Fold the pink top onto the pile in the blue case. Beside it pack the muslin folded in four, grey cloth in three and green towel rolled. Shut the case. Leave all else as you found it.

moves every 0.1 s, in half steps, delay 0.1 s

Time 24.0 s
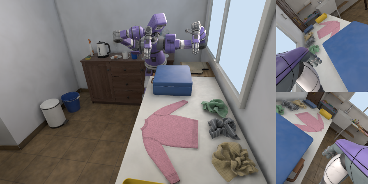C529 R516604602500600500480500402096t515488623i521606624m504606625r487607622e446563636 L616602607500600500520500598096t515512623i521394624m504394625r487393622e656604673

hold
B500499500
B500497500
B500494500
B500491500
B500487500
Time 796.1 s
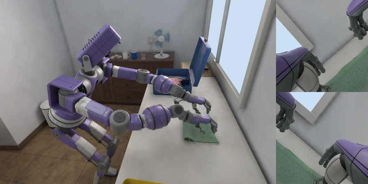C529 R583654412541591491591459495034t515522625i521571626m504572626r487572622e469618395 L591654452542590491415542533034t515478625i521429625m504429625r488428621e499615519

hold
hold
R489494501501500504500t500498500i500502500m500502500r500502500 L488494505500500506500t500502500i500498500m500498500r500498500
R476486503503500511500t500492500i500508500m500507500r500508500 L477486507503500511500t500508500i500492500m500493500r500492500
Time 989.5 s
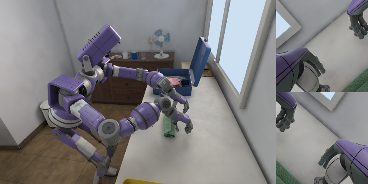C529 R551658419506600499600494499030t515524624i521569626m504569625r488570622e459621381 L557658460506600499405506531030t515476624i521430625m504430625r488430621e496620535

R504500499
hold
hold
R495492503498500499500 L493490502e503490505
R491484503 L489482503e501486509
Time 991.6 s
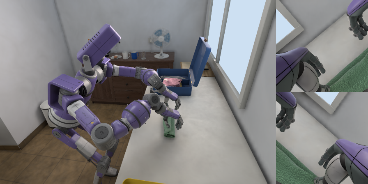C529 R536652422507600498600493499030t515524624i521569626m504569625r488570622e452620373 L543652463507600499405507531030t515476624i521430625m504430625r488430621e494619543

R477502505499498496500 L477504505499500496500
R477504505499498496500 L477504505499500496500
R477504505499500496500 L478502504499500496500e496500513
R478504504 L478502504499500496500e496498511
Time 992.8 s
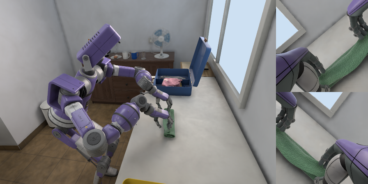C529 R525654424516599497599484500030t515524624i521569626m504569625r488570622e445623368 L532653465515599498406515531030t515476624i521430625m504430625r488430621e492622549

R500498506499502496500t500495500i500505500m500505500r500505500 L502498507
R500498515500502492500 L503494518499502502500
R498500520501504490500 L504492526
R499500523500504487500 L506492529499502504500
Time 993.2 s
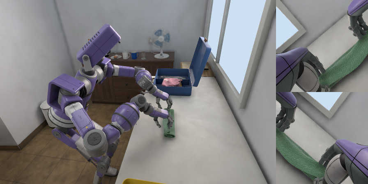C529 R525653426519598497598481499039t515520624i521574626m504574625r488575622e445625369 L532653467515599498406515532030t515476624i521430625m504430625r488430621e491621552

R499500525500504485500 L506494529
R499500525500504485500 L506492529499502504500
R499500525500504485500 L506492529
R499500525500504485500e507512513 L508492530499502504500
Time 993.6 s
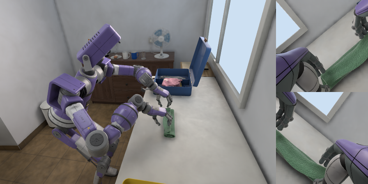C529 R525653431528596497596472496040t515519624i521574626m504574625r488575622e446627371 L533651473513599497406513533030t515476624i521430625m504430625r488430621e489620556

R499502525500506485500e507514513 L508494530
R499500523500506485500 L506492527499502502500
R499502525500504485500 L506492529501502503500
R499502525498504485500 L508494530501502503500
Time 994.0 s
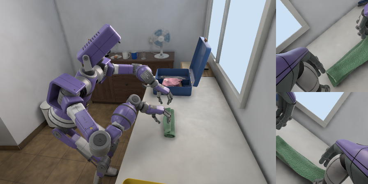C529 R526653436539592496592461492040t515519624i521574626m504574625r488575622e447632375 L534650479510599496407511534030t515476624i521430625m504430625r488430621e486618563

R498504527498504485500 L509494530499502502500e488484526
R499506529498506485500 L511494533499502502500
R499510531498506487500 L511492533
R499510529498506487500 L509494530500502500500
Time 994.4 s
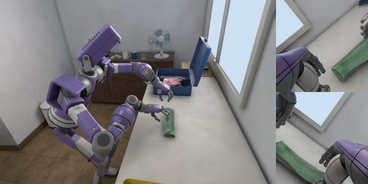C529 R526654441547588494587452490040t515519624i521574626m504574625r488575622e449635378 L536648485509600496407510535030t515476624i521430625m504430625r488430621e484615566

R499512525498504485500 L509496526502504501500
R498514520498504485500 L510496522
R498516514498506487500e502516515 L508496515499502502500
R499518510498506487500 L503498509
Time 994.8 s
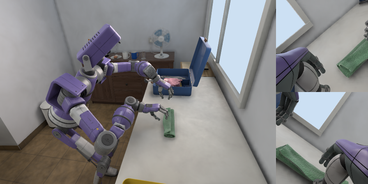C529 R526656447557582491581442487040t515519624i521574626m504574625r488575622e450641385 L538647491508600497408509537030t515476624i521430625m504430625r488430621e481614571

R503520505498502487500
R504522499499500491500
R503514497499500496500 L500500500
hold
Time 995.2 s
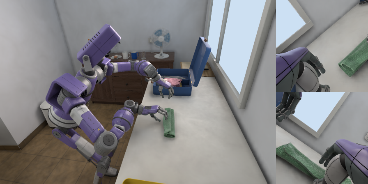C529 R526660447562577489576436486040t515519624i521574626m504574625r488575622e449643386 L538647492508600496408509537030t515476624i521430625m504430625r488430621e481613571

hold
hold
R504502499
R509504499
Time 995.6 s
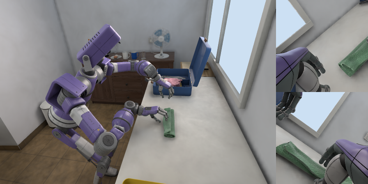C529 R526660447563577488576436486040t515519624i521574626m504574625r488575622e448644386 L538647492508600496408509537030t515476624i521430625m504430625r488430621e481613571

R511504499
R511502497
R511500497
R511500497
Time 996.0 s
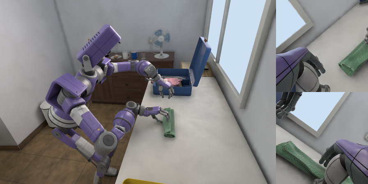C529 R529661447563577488576436486040t515519624i521574626m504574625r488575622e449644386 L538647492508600496408509537030t515476624i521430625m504430625r488430621e481613571

R511496499
R506494500
R504492499
R503490499
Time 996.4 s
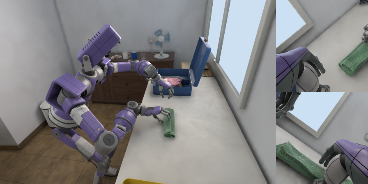C529 R530660447563577488576436486040t515519624i521574626m504574625r488575622e449643386 L538647492508600496408509537030t515476624i521430625m504430625r488430621e481613571

R503486499
R503486499e507488498
R504486499
R504486499
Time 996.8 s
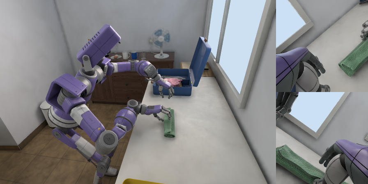C529 R531657446563577488576436486040t515519624i521574626m504574625r488575622e450642386 L538647492508600496408509537030t515476624i521430625m504430625r488430621e481613571

hold
hold
hold
R502500501
R504498499
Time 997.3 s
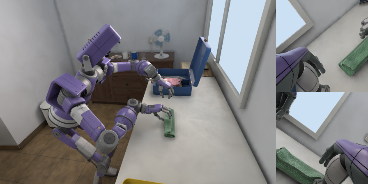C529 R531656446563577488576436486040t515519624i521574626m504574625r488575622e451641386 L538647492508600496408509537030t515476624i521430625m504430625r488430621e481613571

R507494498499500497500
R509490499
R511490499
R513490498
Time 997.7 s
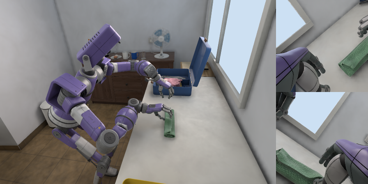C529 R533654446564576488575435487040t515519624i521574626m504574625r488575622e452640386 L538647492508600496408509537030t515476624i521430625m504430625r488430621e481613571

R514492496
R514492496
R514492496
R513492498
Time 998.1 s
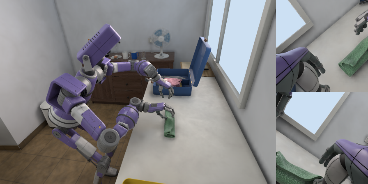C529 R536653445564576488575435487040t515519624i521574626m504574625r488575622e453639386 L538647492508600496408509537030t515476624i521430625m504430625r488430621e481613571

R511494497
R509496499
hold
hold
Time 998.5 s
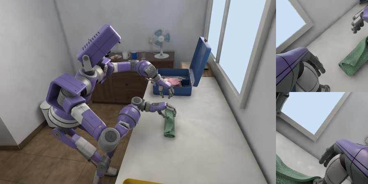C529 R538652445564576488575435487040t515519624i521574626m504574625r488575622e453638387 L538647492508600496408509537030t515476624i521430625m504430625r488430621e481613571

hold
R505498497501500503500
R512496495503498505500
R516496495504498508500e509484497
R518500495503500509500
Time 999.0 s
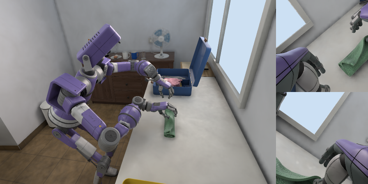C529 R540651444561578490577438486040t515519624i521574626m504574625r488575622e454637386 L538647492508600496408509537030t515476624i521430625m504430625r488430621e481613571

R518502495501500509500
R518502495501500509500
R518504495501500509500
R520504498501500511500
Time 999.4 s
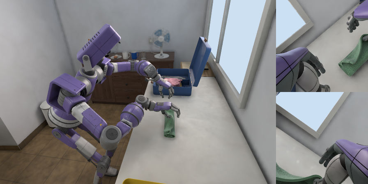C529 R544652443556582491581443485040t515519624i521574626m504574625r488575622e456635387 L538647492508600496408509537030t515476624i521430625m504430625r488430621e481613571

R520502498501500511500
R518502497501500509500
R511502497
hold
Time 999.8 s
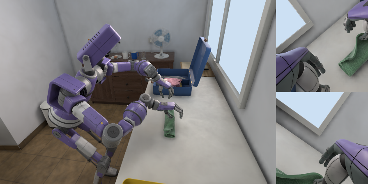C529 R547653443551586491584448485040t515519624i521574626m504574625r488575622e458633388 L538647492508600496408509537030t515476624i521430625m504430625r488430621e481613571

hold
hold
hold
hold
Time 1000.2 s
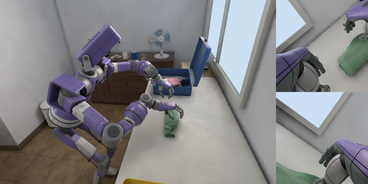C529 R547653443551586491584448485040t515519624i521574626m504574625r488575622e458633388 L538647492508600496408509537030t515476624i521430625m504430625r488430621e481613571

hold
hold
hold
hold
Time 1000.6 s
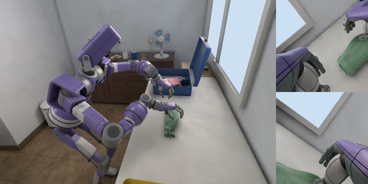C529 R547653443551586491584448485040t515519624i521574626m504574625r488575622e458633389 L538647492508600496408509537030t515476624i521430625m504430625r488430621e481613571

hold
R500500494501500503500
R502502488
R501502484
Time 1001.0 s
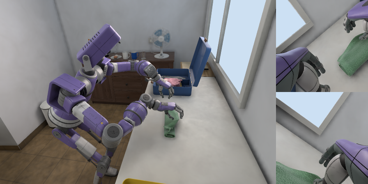C529 R547653442550586492585449485040t515519624i521574626m504574625r488575622e458633388 L538647492508600496408509537030t515476624i521430625m504430625r488430621e481613571

R499502483499500502500
R499502483501500504500
R499502483e498488487
R500502481501500504500e496488486
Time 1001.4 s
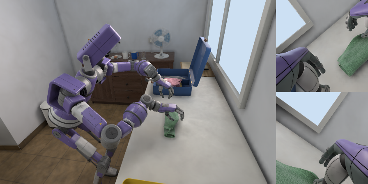C529 R547653438548587492586451484040t515519624i521574626m504574625r488575622e457632385 L538647492508600496408509537030t515476624i521430625m504430625r488430621e481613571

R500500479
R500500481501498504500
R500502481
R500500481501498503500
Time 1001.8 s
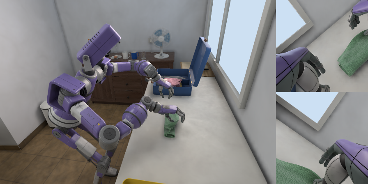C529 R547654434546588493587453485040t515519624i521574626m504574625r488575622e455631382 L538647492508600496408509537030t515476624i521430625m504430625r488430621e481613571

R499500483501498504500
R500500481501498504500
R500500481501498504500
R500502481501496503500
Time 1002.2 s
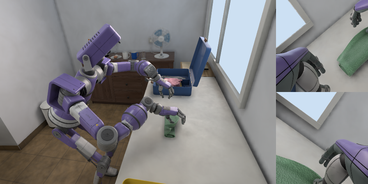C529 R546654430544590494589456486040t515519624i521574626m504574625r488575622e454630380 L538647492508600496408509537030t515476624i521430625m504430625r488430621e481613571

R500502481499496502500
R500502479499498504500
R502500482501498504500
R502502482
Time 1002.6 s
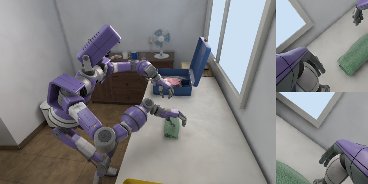C529 R546654426542591495590458488040t515519624i521574626m504574625r488575622e452628377 L538647492508600496408509537030t515476624i521430625m504430625r488430621e481613571

R502502482501496503500
R502502486
R502500488499498502500
hold
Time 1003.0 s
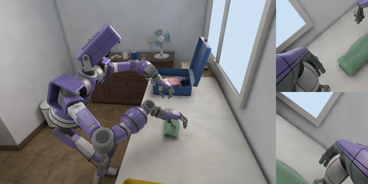C529 R547655423540591496591459490040t515519624i521574626m504574625r488575622e450628375 L538647492508600496408509537030t515476624i521430625m504430625r488430621e481613571

hold
hold
R498498499501500503500t500495500i500505500m500506500r500505500 L502500494502500501500t500506500i500494500m500494500r500495500
R496496501502498507500t500489500i500511500m500511500r500511500e504486495 L502500488501500503500t500511500i500489500m500489500r500489500
R496496499501498511500t500484500i500515500m500515500r500515500 L503502482501500504500t500516500i500484500m500484500r500486501
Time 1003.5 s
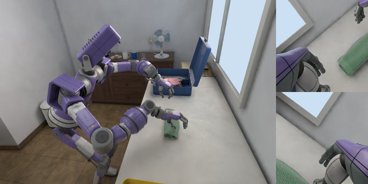C529 R546654423539592496591461490046t515517624i521577626m504578625r488578622e451626375 L539647491508600497408508538037t515479624i521427625m504427625r488427621e482614570

R494496500500498513500t500487500i500513499m500512500r500512500 L505502478501498504500t500517500i500483500m500483500r500484500
R493496502500498513500 L505502476503498505500r500488500
R494494500501498511500i500503500m500503500 L505502478503498505500t500507500
R494496498503498511500 L505502478501500504500
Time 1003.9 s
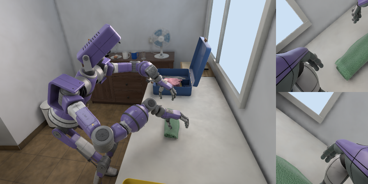C529 R545654423532595497594468491074t515502624i521592625m504591625r488592622e452624374 L539647487504600498407505537072t515496625i521409626m504409625r488410622e484614566

R494496498502496513500 L505502478501500504500
R494494498502498513500 L505502478501498504500
R494494500500498513500 L505502478503498505500
R494496500500498513500 L505502478503498505500
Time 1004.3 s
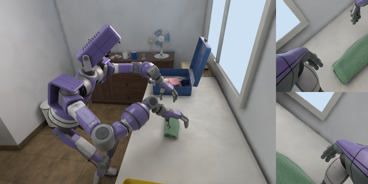C529 R543653423524597499597476492076t515501624i521593625m504592625r488592622e453622374 L540648483501600498407501536076t515499624i521408625m504408625r488407622e488615561

R494494500500498513500 L505500478501500504500
R494496500502498513500 L505502478501500504500
R494496500503498511500 L505502478501498504500
R494496498501498511500 L505502478501498504500
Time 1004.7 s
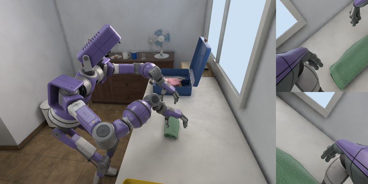C529 R542652423513599500599487494076t515501624i521593625m504592625r488592622e455619375 L541648478497600500407497535076t515499624i521408625m504408625r488407622e491615555

R494494500500498513500 L505502476501498504500
R496496501502496513500 L505502478503500505500
R494496500502496513500 L505502478503500505500e512492474
R494496500500498513500 L505502478501498504500e512492476
